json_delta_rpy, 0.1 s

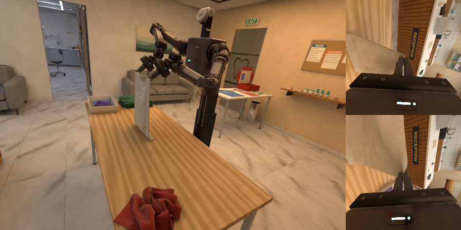R 538 -123 1246, 77 0 -64, 64 0 77, 4. L 539 132 1246, 77 0 -64, 64 0 77, 4. Base. Camera 957 1106 1423, -50 -79 -36, -86 49 11

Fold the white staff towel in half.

{"right": {"position": {"x": 0.4, "y": 0.3, "z": -0.4}, "rotation": {"roll": -0.1, "pitch": 0.2, "yaw": 0.1}, "grip": 0.00}, "left": {"grip": 0.01}}
